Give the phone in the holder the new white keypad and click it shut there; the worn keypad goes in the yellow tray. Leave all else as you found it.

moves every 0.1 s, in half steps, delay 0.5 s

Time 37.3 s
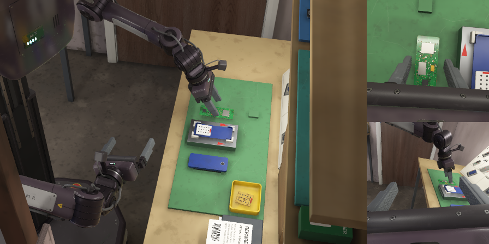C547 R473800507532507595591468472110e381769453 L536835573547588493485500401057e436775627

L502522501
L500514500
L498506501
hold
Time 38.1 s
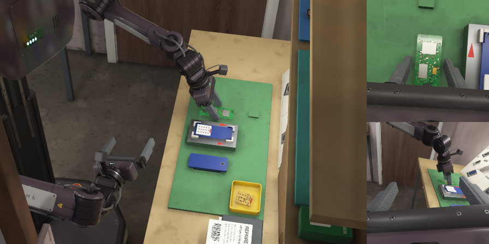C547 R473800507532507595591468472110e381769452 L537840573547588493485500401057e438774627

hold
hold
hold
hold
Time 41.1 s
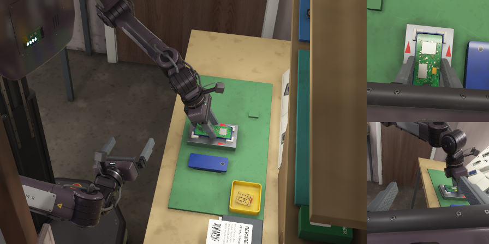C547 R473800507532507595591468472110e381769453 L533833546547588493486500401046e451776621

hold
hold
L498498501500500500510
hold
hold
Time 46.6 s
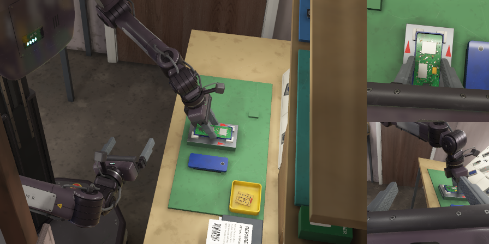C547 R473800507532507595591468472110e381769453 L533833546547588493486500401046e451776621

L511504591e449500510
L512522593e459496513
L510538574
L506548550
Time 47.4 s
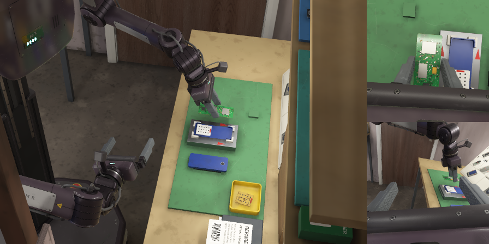C547 R473799507532507595591468472110e381769453 L535829566546588493486500401046e438776623

L496504499
hold
hold
hold
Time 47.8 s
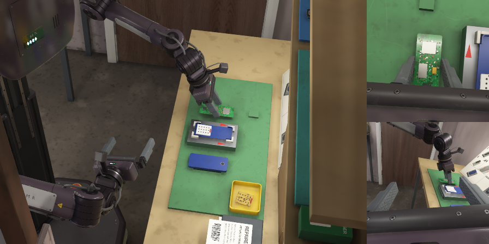C547 R473800507532507595591468472110e381769452 L537838573546588493486500401046e439774628

hold
L498486501e496506491
L497470497500500500493e493508490
L491448481e494508486
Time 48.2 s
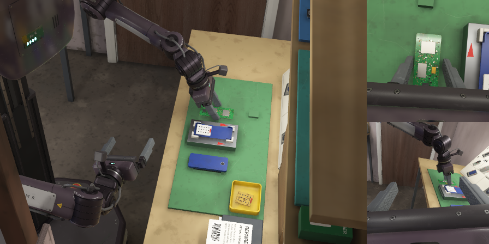C547 R473799507532507595591468472110e381769452 L536840573546588493486500401056e439774628

L480438461e495510480
L468448432e508508486
L461466413e529502494
L463484418e542498500
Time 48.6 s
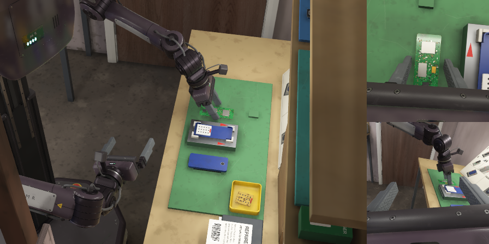C547 R473800507532507595591468472110e381769452 L536838573546588493486500401057e438774627

L470500433e545496503
L476508453e535496500
L485508473e523498499
L491504487e511500497
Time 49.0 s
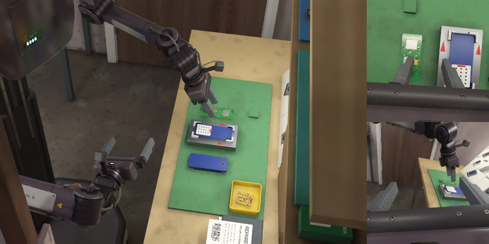C547 R473800507532507595591468472110e381769452 L531827562546588493486500401049e438776625

Le503502497
hold
hold
L502512501
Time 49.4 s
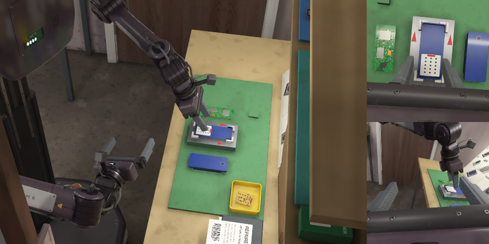C547 R473800507532507595591468472110e381769452 L526827548546588494486500401049e446775625

L504524499
L502522499
L500514500
L498506501
hold
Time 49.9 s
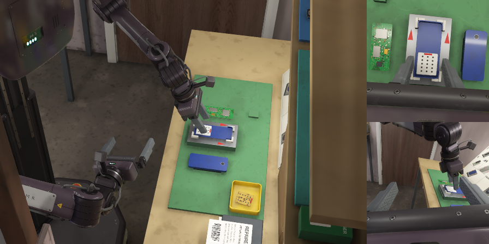C547 R473800507532507595591468472110e381769453 L525828547546588493486500401049e448775625

L498498501
L498500501501500498487
hold
L500498500
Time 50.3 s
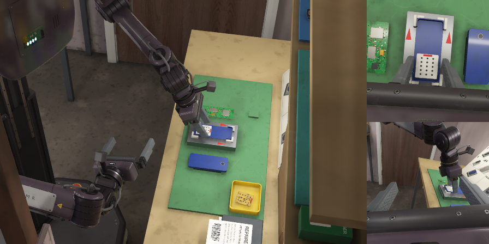C547 R473800507532507595591468472110e381769453 L526832547546588493486500401049e450774625

hold
hold
hold
hold
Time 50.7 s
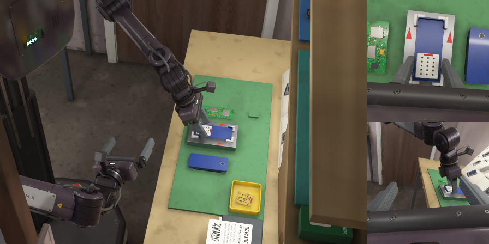C547 R473800507532507595591468472110e381769453 L526833547547588494486500401049e451774626

hold
hold
hold
hold
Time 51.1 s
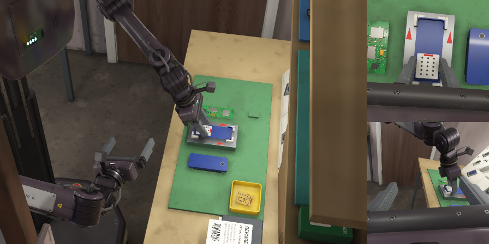C547 R473800507532507595591468472110e381769453 L526833547547588494486500401041e451773626

hold
hold
hold
hold
hold
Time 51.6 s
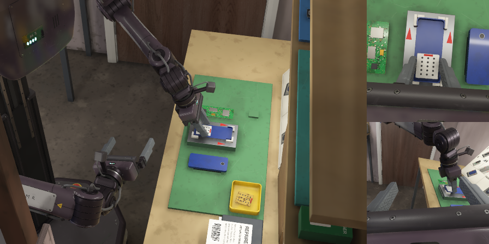C547 R473800507532507595591468472110e381769453 L526833547547588494486500401040e451773626

hold
hold
hold
hold
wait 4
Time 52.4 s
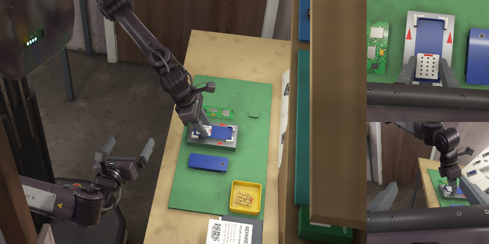C547 R473800507532507595591468472110e381769453 L526833547547588494486500401040e451773626

L499498502
hold
hold
hold
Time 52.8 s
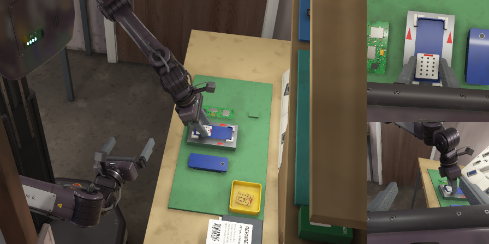C547 R473800507532507595591468472110e381769453 L526833547547588494486500401040e451773626

hold
hold
hold
hold
L498498501500500500510
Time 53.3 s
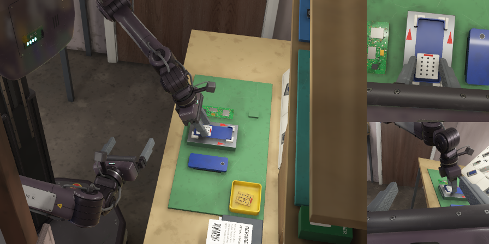C547 R473800507532507595591468472110e381769453 L526833547547588494486500401040e451774626

hold
hold
hold
hold
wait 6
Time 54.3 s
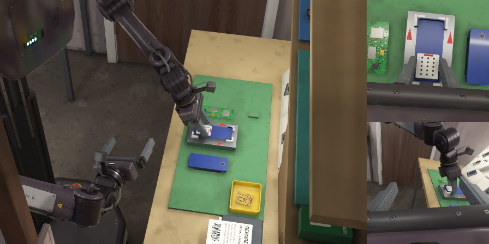C547 R473800507532507595591468472110e381769453 L526833547547588494486500401040e451774626

hold
hold
L499486502
L502474507498500499507
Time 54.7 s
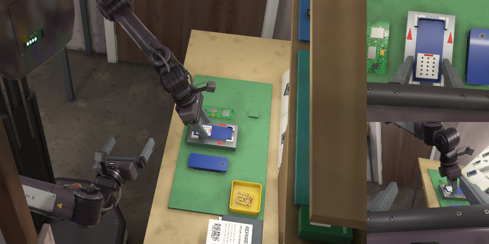C547 R473800507532507595591468472110e381769453 L526833548547588494486500401050e451774626

L508470529e463512491
L519474558e448512491
L526492581
L532512591
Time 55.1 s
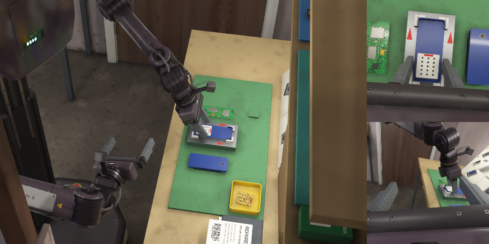C547 R473800507532507595591468472110e381769453 L526832548547588494486500401050e451774626

L527528579
L521534556e493496508
L513528535
L505518520
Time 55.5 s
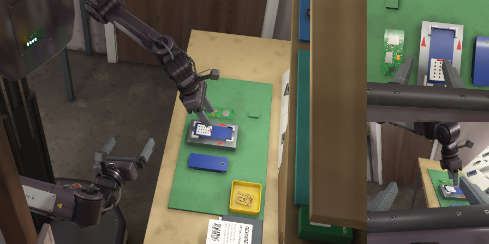C547 R473799507532507595591468472110e381769453 L530827556547588493486499401057e443775625

L501508511
hold
L498498499
hold
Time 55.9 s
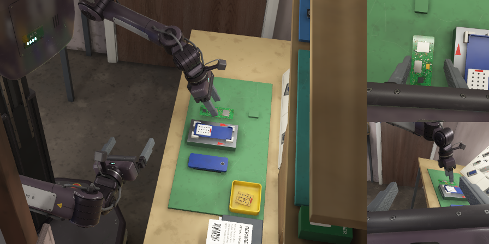C547 R473800507532507595591468472110e381769452 L535833572547588493486499401057e437775627

hold
hold
L496498499
hold
hold
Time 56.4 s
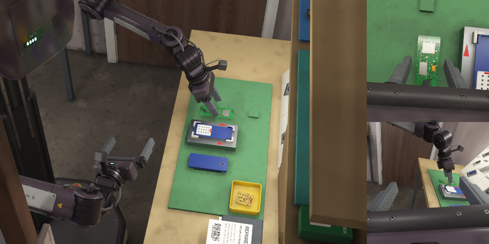C547 R473800507532507595591468472110e381769452 L536835574547588493486500401057e437774628

L498498499
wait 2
L502512501
L506524500
L504522499
L500514500
hold
L498500501
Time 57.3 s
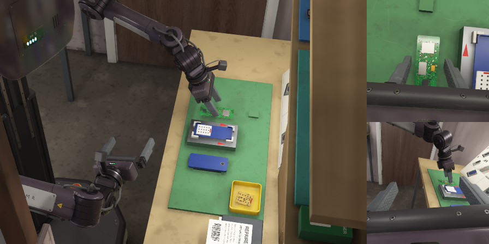C547 R473800507532507595591468472110e381769452 L536835573547588493486500401057e437774628

hold
L498500501500500500484
hold
hold
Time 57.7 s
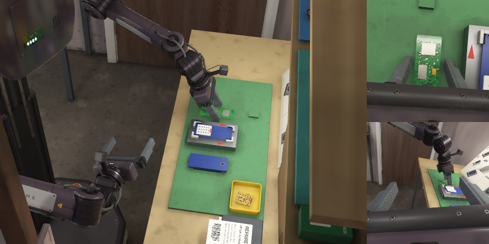C547 R473800507532507595591468472110e381769452 L537840573547588493486500401057e440774628

hold
hold
L496500499500500500500
hold
hold
